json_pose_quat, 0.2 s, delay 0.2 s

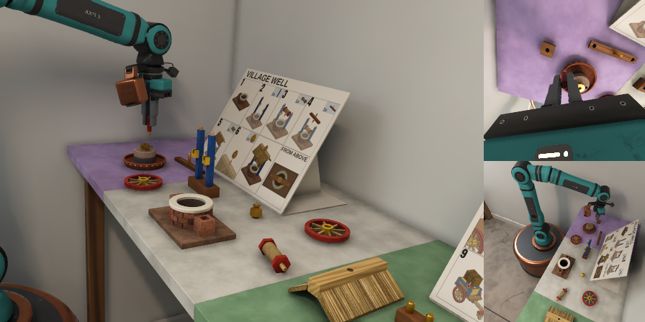R 545 66 107, 0 0 -100, 45 -89 0, 13. Camera -79 -1075 396, 62 73 -29, 77 -63 8
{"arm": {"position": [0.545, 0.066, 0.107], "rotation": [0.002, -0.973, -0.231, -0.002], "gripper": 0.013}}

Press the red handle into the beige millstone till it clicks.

{"arm": {"position": [0.500, -0.003, 0.113], "rotation": [-0.001, -0.972, -0.235, 0.001], "gripper": 0.000}}
